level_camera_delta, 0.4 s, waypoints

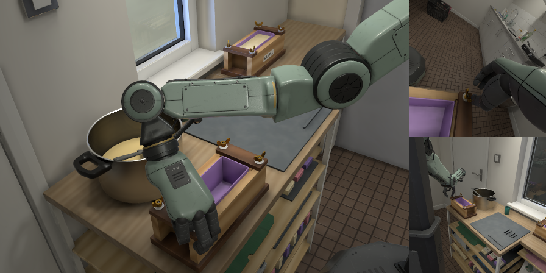R -41 570 463, 0 100 0, 51 0 -86, 27, tips 18 37 147, 30 82 150, 8 83 149, -13 48 80. Base. Camera 703, -3 60 80, 100 4 0

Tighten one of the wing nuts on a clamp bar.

R517500519500499500509t499491502i500500500m500500500r500501500 B500500500
